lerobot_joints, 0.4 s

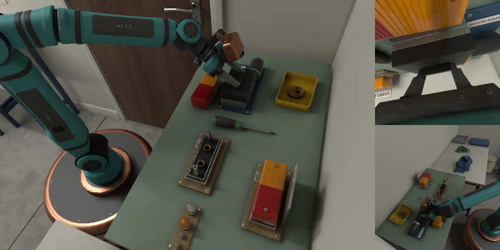R joints -22 -7 117 -49 37 67, 694 147 85, 74 -18 -65, 24 97 0, 55. Camera 702 -528 693, -20 59 -78, 98 14 -14
{"j1.pos": -21.9, "j2.pos": -7.2, "j3.pos": 117.1, "j4.pos": -48.6, "j5.pos": 36.6, "j6.pos": 67.2, "grip.pos": 50}

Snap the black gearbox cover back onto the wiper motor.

{"j1.pos": -22.0, "j2.pos": -7.2, "j3.pos": 116.8, "j4.pos": -48.4, "j5.pos": 37.3, "j6.pos": 66.6, "grip.pos": 64}
